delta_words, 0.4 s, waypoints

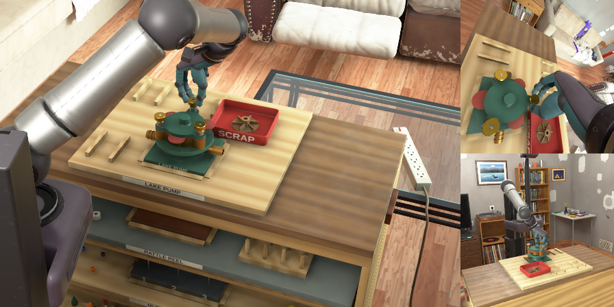R -52 969 1516, 7 100 -7, -71 10 69, 19, tips 15 30 124, 24 64 125, 6 63 125, -10 40 58, -22 41 53. Camera 1107, 2 60 80, 100 -3 0

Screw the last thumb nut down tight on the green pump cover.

R left 1 down 1 cw 59 close 15t501517495i498492497m500495498r500501499l500501498
